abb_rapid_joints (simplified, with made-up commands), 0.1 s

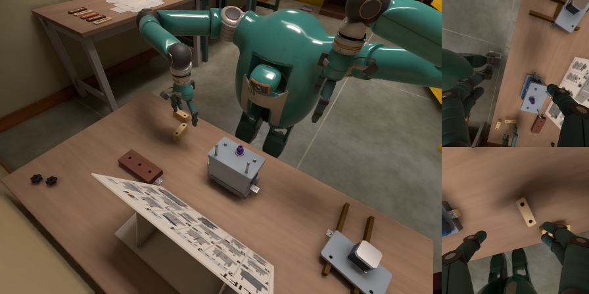R joints 83 67 -63 119 -87 91 -5, 399 -192 128, -1 0 -100, -26 -96 0, 93, tips 0 -58 146, 12 53 147, -12 52 147. L joints 109 82 -57 122 -56 105 84, 317 223 333, 0 0 -100, 98 21 0, 107, tips 0 63 145, 12 -62 146, -12 -62 146. Torso joints 474. Base. Camera 870 254 682, -57 -33 -75, -56 83 6
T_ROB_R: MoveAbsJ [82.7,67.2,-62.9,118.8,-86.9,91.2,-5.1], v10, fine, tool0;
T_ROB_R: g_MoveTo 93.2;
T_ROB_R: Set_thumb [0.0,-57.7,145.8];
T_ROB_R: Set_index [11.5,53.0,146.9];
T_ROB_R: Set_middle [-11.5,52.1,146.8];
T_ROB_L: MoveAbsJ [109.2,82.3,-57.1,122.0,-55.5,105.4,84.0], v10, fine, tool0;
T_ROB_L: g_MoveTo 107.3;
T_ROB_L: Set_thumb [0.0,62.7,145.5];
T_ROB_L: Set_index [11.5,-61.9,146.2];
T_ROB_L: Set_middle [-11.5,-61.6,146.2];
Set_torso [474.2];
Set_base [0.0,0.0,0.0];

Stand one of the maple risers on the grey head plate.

T_ROB_R: MoveAbsJ [77.1,70.2,-64.0,118.6,-91.0,87.5,-25.0], v300, fine, tool0;
T_ROB_R: g_MoveTo 76.6;
T_ROB_R: Set_thumb [0.0,-50.7,145.8];
T_ROB_R: Set_index [11.5,42.0,146.9];
T_ROB_R: Set_middle [-11.5,40.1,146.8];
T_ROB_L: MoveAbsJ [109.2,82.3,-57.1,121.9,-55.6,105.4,84.0], v10, fine, tool0;
T_ROB_L: g_MoveTo 107.5;
T_ROB_L: Set_thumb [0.0,63.3,145.8];
T_ROB_L: Set_index [11.5,-62.2,146.1];
T_ROB_L: Set_middle [-11.5,-62.0,146.2];
Set_base [0.3,-0.2,0.0];
